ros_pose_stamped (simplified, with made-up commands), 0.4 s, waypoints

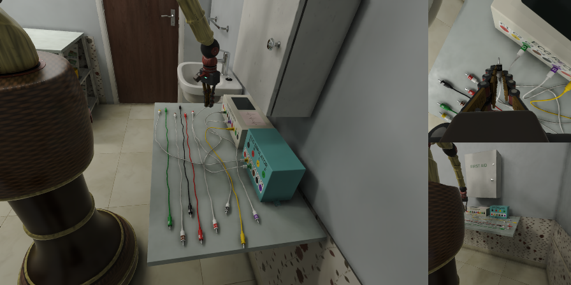R 747 91 97, 13 5 -99, 29 -96 -1, 10. Base. Camera 207 -769 604, 46 66 -60, 86 -50 11
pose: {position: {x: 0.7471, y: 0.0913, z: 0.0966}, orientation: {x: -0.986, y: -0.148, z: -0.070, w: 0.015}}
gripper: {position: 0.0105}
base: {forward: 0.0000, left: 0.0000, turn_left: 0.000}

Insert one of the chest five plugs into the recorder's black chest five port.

pose: {position: {x: 0.7455, y: 0.0164, z: 0.0865}, orientation: {x: -0.988, y: 0.134, z: -0.069, w: -0.009}}
gripper: {position: 0.0000}
